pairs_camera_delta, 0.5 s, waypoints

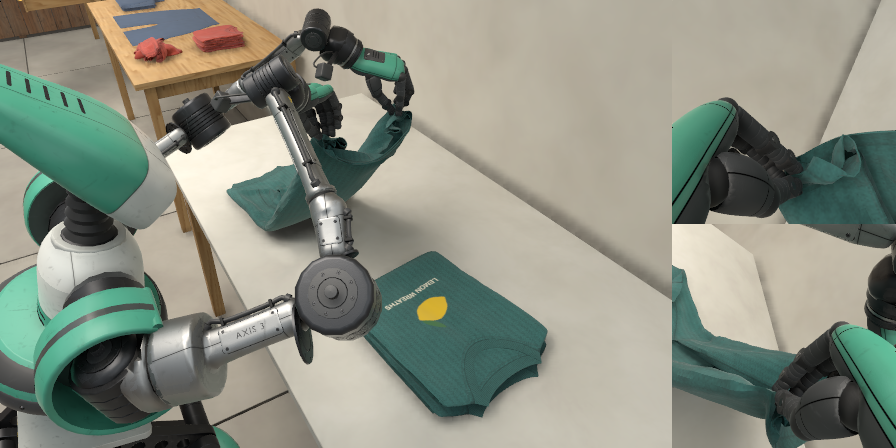R -35 -161 948, 32 62 72, 11 -78 62, 0, tips 13 50 120, 17 59 126, 2 56 126, -13 51 121, -28 52 109. L 120 -233 1041, 31 62 72, -95 12 30, 0, tips 15 -39 125, 22 -52 126, 3 -53 126, -12 -47 122, -27 -49 109. Base. Camera 793, -4 -80 -60

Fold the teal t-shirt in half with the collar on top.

R: position x=+2 y=+2 z=-2 rotation rx=+0.2 ry=-0.1 rz=+0.1 grip=+1 thumb thumb_x=+6 thumb_y=+20 thumb_z=-11 index index_x=+2 index_y=-21 index_z=-9 middle middle_x=+2 middle_y=-11 middle_z=-5 ring ring_x=+0 ring_y=+0 ring_z=+0 little little_x=+0 little_y=+0 little_z=+0 | L: position x=+2 y=+2 z=-3 rotation rx=+0.2 ry=-0.1 rz=+0.1 grip=+1 thumb thumb_x=+5 thumb_y=-38 thumb_z=-20 index index_x=-3 index_y=+21 index_z=-11 middle middle_x=+1 middle_y=+12 middle_z=-6 ring ring_x=+0 ring_y=+0 ring_z=+0 little little_x=+0 little_y=+0 little_z=+0 | base forward=+15 left=-99 turn_left=+0.2
